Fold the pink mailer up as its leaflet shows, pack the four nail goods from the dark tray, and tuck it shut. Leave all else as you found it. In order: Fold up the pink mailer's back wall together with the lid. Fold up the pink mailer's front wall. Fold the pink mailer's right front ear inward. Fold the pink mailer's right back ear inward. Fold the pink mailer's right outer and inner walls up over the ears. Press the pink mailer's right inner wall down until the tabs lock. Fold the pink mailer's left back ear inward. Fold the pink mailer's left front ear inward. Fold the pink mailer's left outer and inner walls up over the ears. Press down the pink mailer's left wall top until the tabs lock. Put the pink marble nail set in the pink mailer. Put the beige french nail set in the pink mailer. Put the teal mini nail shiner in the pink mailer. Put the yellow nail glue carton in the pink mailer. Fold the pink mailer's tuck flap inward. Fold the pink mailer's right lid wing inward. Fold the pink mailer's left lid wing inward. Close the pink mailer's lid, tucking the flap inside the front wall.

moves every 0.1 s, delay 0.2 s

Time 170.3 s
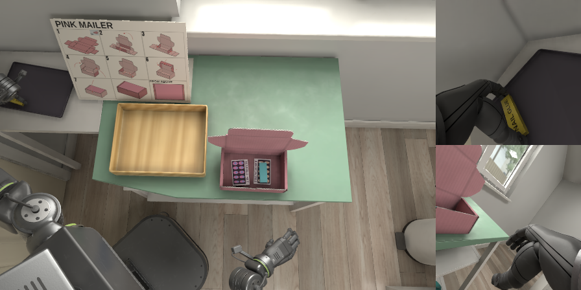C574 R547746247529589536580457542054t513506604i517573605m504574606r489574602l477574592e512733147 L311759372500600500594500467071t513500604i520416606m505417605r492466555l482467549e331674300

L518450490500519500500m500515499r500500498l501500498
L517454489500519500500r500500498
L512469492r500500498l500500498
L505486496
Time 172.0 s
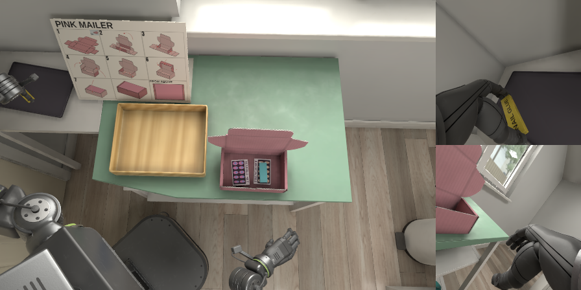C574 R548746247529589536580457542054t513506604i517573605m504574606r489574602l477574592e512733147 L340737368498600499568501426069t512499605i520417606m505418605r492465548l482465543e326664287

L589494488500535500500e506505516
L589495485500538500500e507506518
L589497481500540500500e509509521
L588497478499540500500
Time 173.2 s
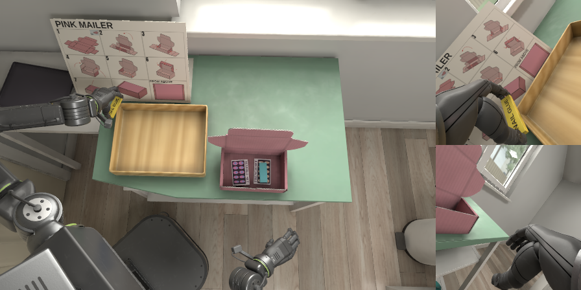C574 R548746247529589536580457542054t513506604i517573605m504574606r489574602l477574592e512733147 L420734349495600502456500410069t512499605i520417606m505418605r491464547l482465543e340676312

L578501454500541499500
L577502452500542500500e554531536
L575502448501540500500e560528534
L571502444501536500500e566527530
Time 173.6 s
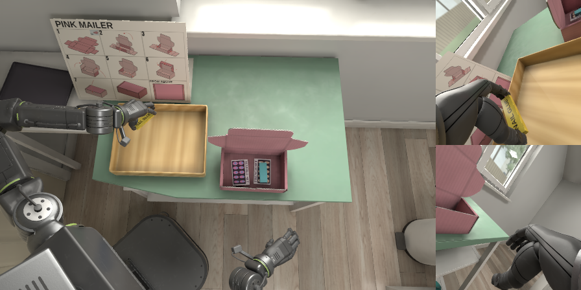C574 R548746247529589536580457542054t513506604i517573605m504574606r489574602l477574592e512733147 L444734336496600504422499437069t512499605i520417606m505418605r491464547l482465543e354685323

L567502439501532499500e569526525
L563502435500528499500
L563503437500526499500
L567504445500525500500
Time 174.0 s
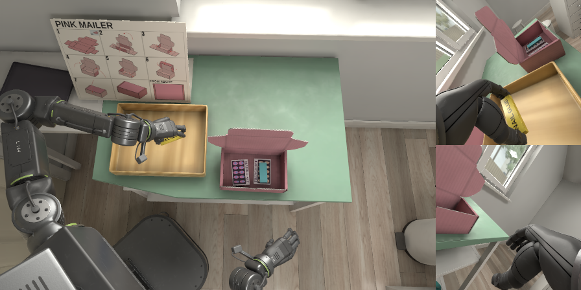C574 R548746247529589536580457542054t513506604i517573605m504574606r489574602l477574592e512733147 L466735319498600506404500471069t512499605i520417606m505418605r491464547l482465543e375694332

L574503459501522500500
L581503474500517499500
L585504486500512499500e582507490
L586508494500507499500
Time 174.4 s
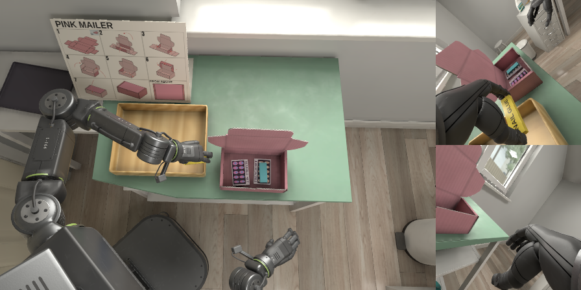C574 R548746247529589536580457542054t513506604i517573605m504574606r489574602l477574592e512733147 L487736303499600507400499496069t512499605i520417606m505418605r491464547l482465543e401700333

L577522498500504499500i500507502m499514500
L561543500
L541553501
L522550501
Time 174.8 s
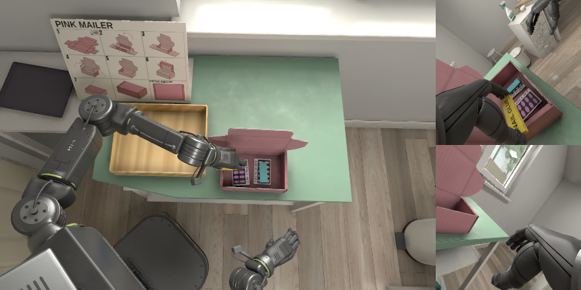C574 R548746247529589536580457542054t513506604i517573605m504574606r489574602l477574592e512733147 L513740301499600506400498505070t512499605i520416606m505417605r491464547l482465543e423703328

L509536501501500498500
L502524501
L499514500
hold
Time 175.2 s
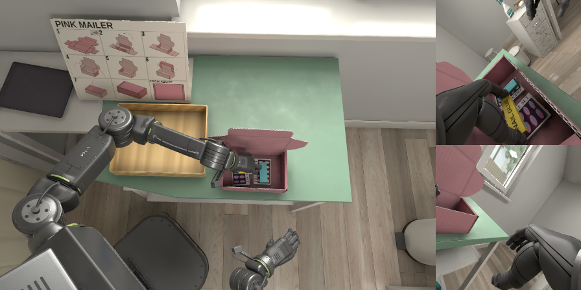C574 R548746247529589536580457542054t513506604i517573605m504574606r489574602l477574592e512733147 L521754301499600506400499505070t512499605i520416606m505418605r491464547l482465543e427709324

hold
hold
Lt500483500i500506501m501511500
Lt500494500i500502500m500504500
